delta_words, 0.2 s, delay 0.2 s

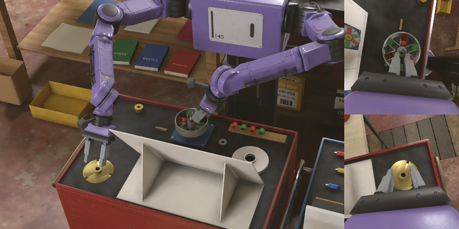R -355 1348 1233, -23 83 -51, -91 0 41, 45. L -20 1312 1374, -46 86 19, 38 0 92, 14. Base. Camera 1403, -6 69 73, 100 8 0

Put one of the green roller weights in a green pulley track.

L down 16 tipaway 0 close 6 B500500500
